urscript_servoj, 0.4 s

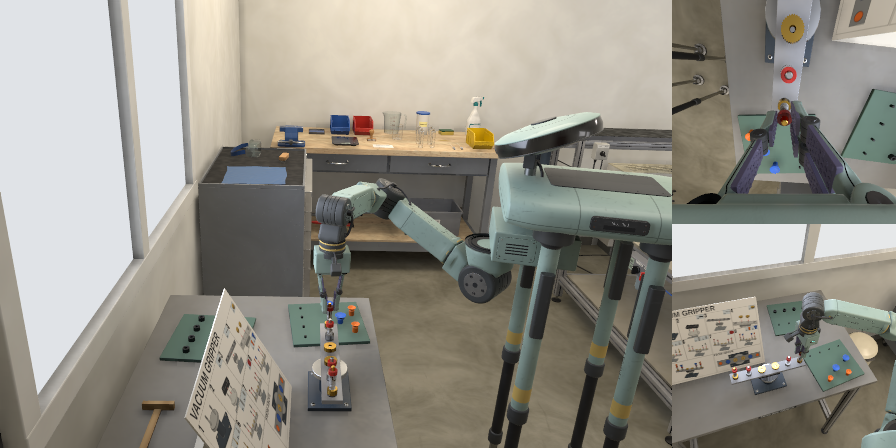R joints 29 113 -72 105 -63 99 -27, 605 218 167, 0 0 -100, 94 34 0, 17. Torso joints 617. Base. Camera 345 1441 860, 19 -91 -36, -98 -22 4
servoj([0.5016, 1.9788, -1.2631, 1.8397, -1.0918, 1.7338, -0.4769])
rq_move(220)
set_torso([0.617])
set_base([0.000, 0.000, 0.0000])

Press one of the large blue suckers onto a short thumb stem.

rq_move(196)
set_base([0.000, 0.000, -0.0001])
